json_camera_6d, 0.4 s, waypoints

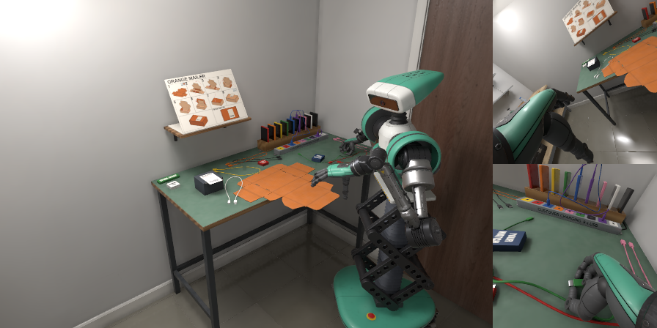R 631 -59 2260, -31 93 20, -52 -34 78, 8, tips 18 30 106, 18 63 107, 6 44 70, -10 40 62, -21 40 56. L 309 92 1288, -19 82 54, 83 43 -36, 96, tips 15 12 123, 21 -106 124, 4 -106 125, -13 -107 122, -28 -104 102. Base. Camera 1763, -4 -91 -42
{"right": {"position": [0.631, -0.059, 2.260], "rotation": [-0.795, -0.144, -0.589, -0.519, -0.341, 0.784], "gripper": 0.008, "thumb": [0.018, 0.030, 0.106], "index": [0.018, 0.063, 0.107], "middle": [0.006, 0.044, 0.070], "ring": [-0.010, 0.040, 0.062], "little": [-0.021, 0.040, 0.056]}, "left": {"position": [0.309, 0.092, 1.288], "rotation": [0.530, -0.377, 0.759, 0.827, 0.429, -0.364], "gripper": 0.096, "thumb": [0.015, 0.012, 0.123], "index": [0.021, -0.106, 0.124], "middle": [0.004, -0.106, 0.125], "ring": [-0.013, -0.107, 0.122], "little": [-0.028, -0.104, 0.102]}, "base": [0.000, 0.000, 0.000]}

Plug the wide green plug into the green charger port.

{"right": {"position": [0.631, -0.061, 2.260], "rotation": [-0.794, -0.144, -0.590, -0.520, -0.341, 0.783], "gripper": 0.027, "thumb": [0.015, 0.017, 0.107], "index": [0.016, 0.076, 0.107], "middle": [0.006, 0.044, 0.075], "ring": [-0.010, 0.040, 0.065], "little": [-0.021, 0.040, 0.058]}, "left": {"position": [0.309, 0.092, 1.289], "rotation": [0.530, -0.377, 0.760, 0.827, 0.429, -0.364], "gripper": 0.096, "thumb": [0.015, 0.012, 0.123], "index": [0.021, -0.106, 0.124], "middle": [0.004, -0.106, 0.125], "ring": [-0.013, -0.107, 0.122], "little": [-0.028, -0.104, 0.102]}, "base": [0.000, 0.000, 0.000]}
